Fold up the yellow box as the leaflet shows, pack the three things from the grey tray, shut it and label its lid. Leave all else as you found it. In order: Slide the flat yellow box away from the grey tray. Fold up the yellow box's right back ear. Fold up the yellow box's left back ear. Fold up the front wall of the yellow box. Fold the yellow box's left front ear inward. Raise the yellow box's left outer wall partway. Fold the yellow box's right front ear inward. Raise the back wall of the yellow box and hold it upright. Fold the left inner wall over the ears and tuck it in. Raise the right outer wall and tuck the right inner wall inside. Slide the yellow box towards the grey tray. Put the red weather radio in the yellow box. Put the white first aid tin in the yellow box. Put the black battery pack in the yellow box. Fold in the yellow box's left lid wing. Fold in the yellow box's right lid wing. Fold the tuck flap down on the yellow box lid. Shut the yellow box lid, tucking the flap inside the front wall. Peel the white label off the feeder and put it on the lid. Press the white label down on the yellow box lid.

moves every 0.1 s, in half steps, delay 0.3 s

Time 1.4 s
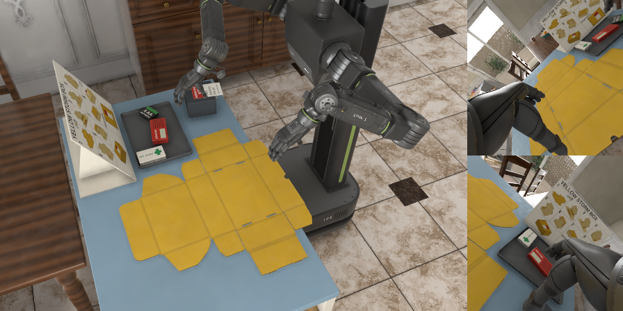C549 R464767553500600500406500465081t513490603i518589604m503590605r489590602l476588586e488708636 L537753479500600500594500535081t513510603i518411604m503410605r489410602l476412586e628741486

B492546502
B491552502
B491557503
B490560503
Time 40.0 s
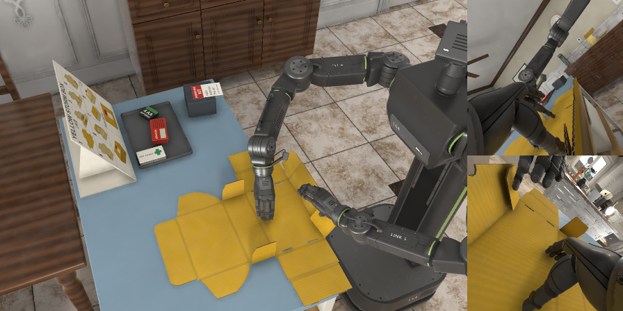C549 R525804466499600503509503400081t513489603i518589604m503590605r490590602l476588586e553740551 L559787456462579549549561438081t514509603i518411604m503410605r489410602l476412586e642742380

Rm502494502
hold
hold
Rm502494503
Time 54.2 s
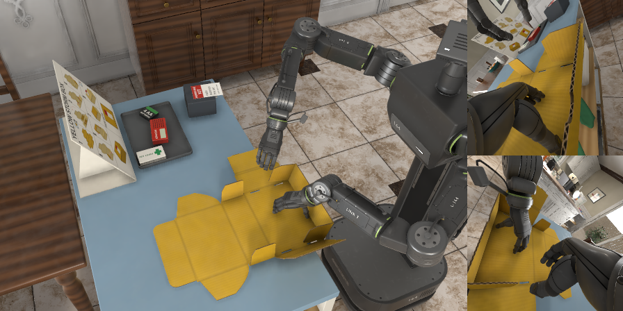C549 R526774485486599499477496403036t513512605i518559605m503563605r490562603l477564592e560722578 L544805459502600498591497458081t513511603i518411604m503411606r490410602l476412586e617754397

R427526481502458529500t501518497i500490498m500495499
R427534478502460529500t500503500i500501500m500501500 Lm501496501
R432536477504464528500t500508499i500499500m500499500
R449526484502474522500t499496502i500506501m500503501
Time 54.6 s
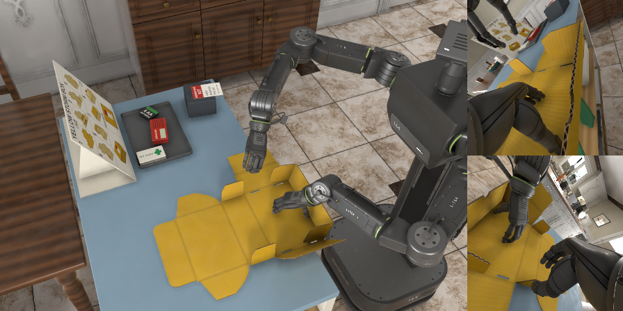C549 R513775482474596492502492400031t513516604i518559605m503559605r490560603l477562592e557728573 L544805459502600498591497458081t513511603i518411604m504410605r490410602l476412586e617754397

R474514492e494510476 Le493506508
Rt500496501
Lm501496502
hold
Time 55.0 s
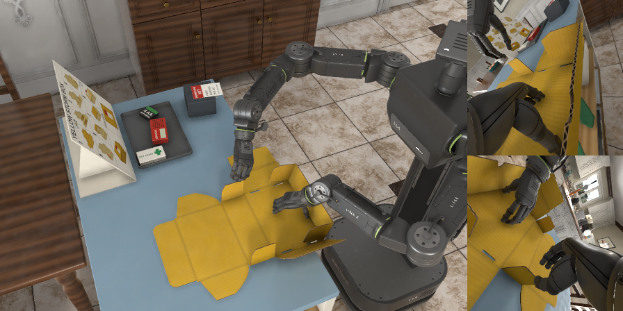C549 R501781478462592486525496403022t513523604i518557605m503558605r490560603l477562592e555736564 L544805459502600498591497458081t513511603i518411604m504410605r490410602l476412586e617754397

Lm501497502
R494514499
R485538497
R478560494
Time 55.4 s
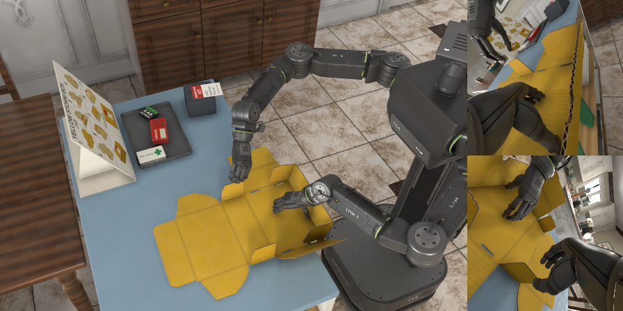C549 R500781478460591485527496404028t513519605i518560605m503560606r490560603l477562592e555736564 L544805459502600498591497458081t513511603i518411604m503410605r490410602l476412586e617755397

R474572492
R478560494
R486538495
R494514499500500500500 Lm501496501
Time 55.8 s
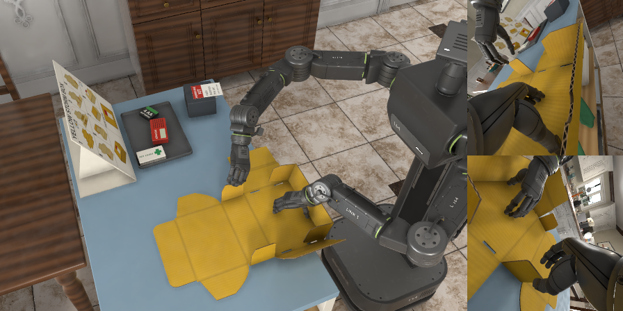C549 R499786477460591485527496404028t513519605i518560605m503560606r490560603l477562592e554739562 L544805459502600498591497458081t513511603i518411604m503410605r490410602l476412586e617755397

hold
hold
hold
Rt500503500i500497500m500497500r500496500l500497500 Lm501496500
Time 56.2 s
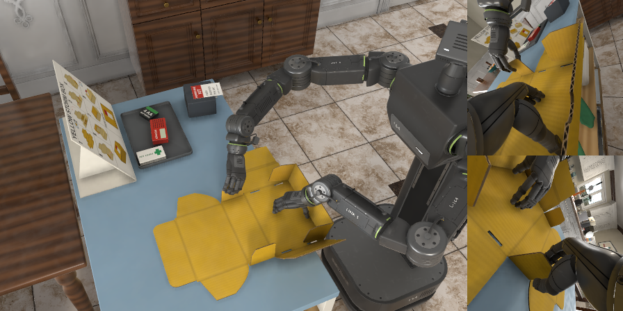C549 R496793476460591485527496404028t513519605i518560605m503560606r490560603l477562592e554744558 L544805459502600498591497458081t513511603i518411604m503410606r490410602l476412586e617755397

Rt500506500i500495500m500494500r500494500l500495500
Ri500495500r500494500l500495500
Rt500505500i500495500m500494500r500494500l500495500
Rt500504500i500495500m500494500r500494500l500495500
Rt500504500i500495500m500494500r500494500l500495500
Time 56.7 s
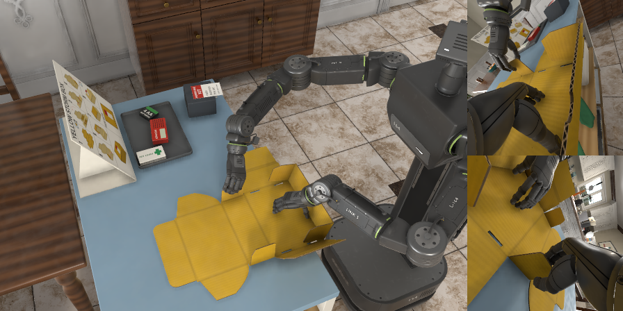C549 R496793476460591486527496404020t513523605i518556605m503556606r490555603l477558592e554744558 L544805459502600498591497458081t513511603i518411604m503410605r490410602l476412586e617755397

Rt500504500i500495500m500494500r500494499l500495500
Rt500505500i500495500m500494500r500494499l500495500 Lm501497502
Rt500505500i500495500m500494500r500495500l500495500
Rt500505500i500494500l500494500
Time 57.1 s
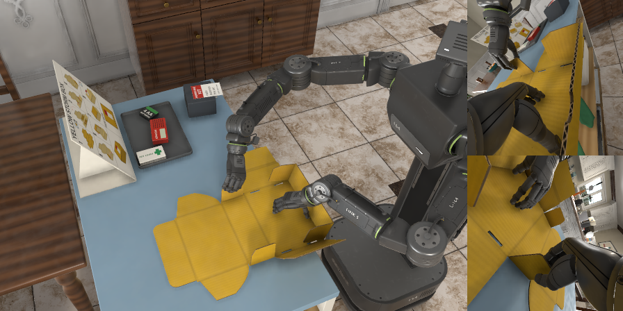C549 R496793476460591486527496404009t513528605i518550605m503549606r490548603l477552592e554744558 L544805459502600498591497458081t513511603i518411604m503410605r490410602l476412586e617755397

Rt500506498i500496499m500498499r500499500l500493500
Rt502519492i499492496m501495497r500497498
Rt504530484i499487492m501492494r501495498
Rt504532482i499486492m501490494r501494497
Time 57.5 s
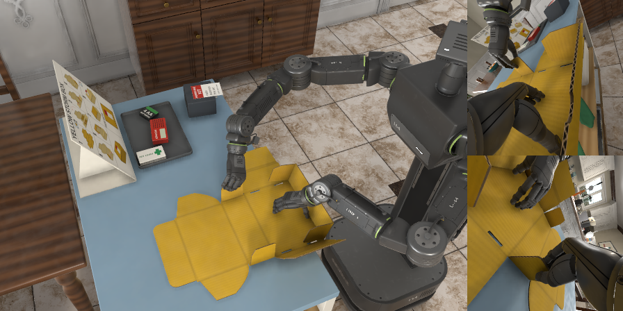C549 R496793476460591486527496404001t513531605i518544606m503544606r489544603l476546592e554744558 L544805459502600498591497458081t513511603i518411604m503410605r490410602l476412586e617755397

Ri500485492m500489494l501499500
Ri502486493
R503498500
R522488508m503490495
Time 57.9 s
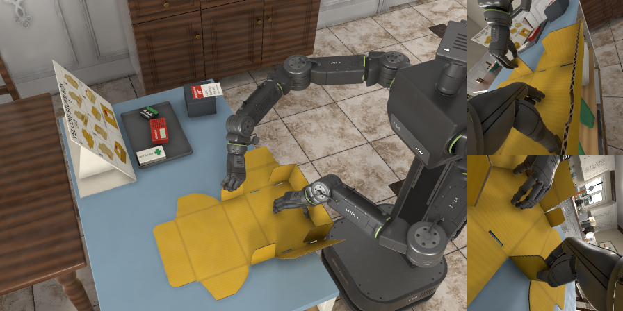C549 R496793476460591486527497404000t512533604i515543604m504544605r489544602l477541592e554744558 L544805459502600498591497458081t513511603i518411604m503410605r490410602l476412586e617755397

R542476515e504472545
R552478518e506468551
R552486518
R548492516t505532482i499487494r501495498 Lm499495500
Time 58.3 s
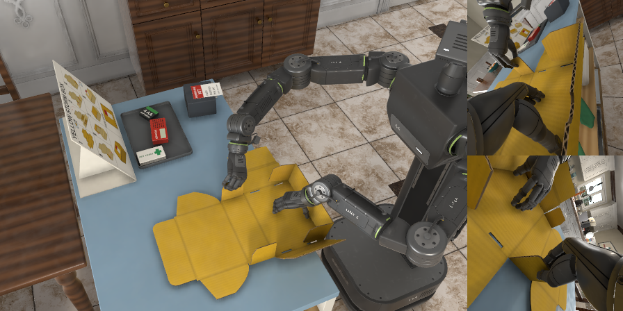C549 R497792477460590485527497404000t512533604i517543604m503544605r489544602l477541592e554743559 L544805459502600498591497458081t513511603i518411604m504411605r490410602l476412586e617755397

R547494515 Lm499494500
R545502513
R545510513 Lm498493500
R545516513t508532482i497488494
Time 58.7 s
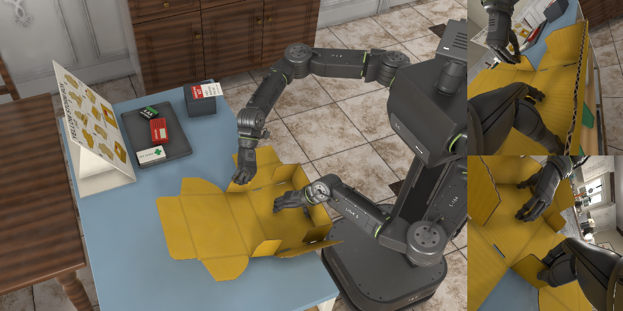C549 R505790480459590485527496404000t511533604i519542604m505543605r489543602l477541592e555739567 L544805459502600498591497458081t513511603i518411604m506412605r490410602l476412586e617754397

R544522514 Lm497493500
R540530512
R535538513t511532482i502486493l502500500 Lm496494501
R533544513l505499499 Lm496494501
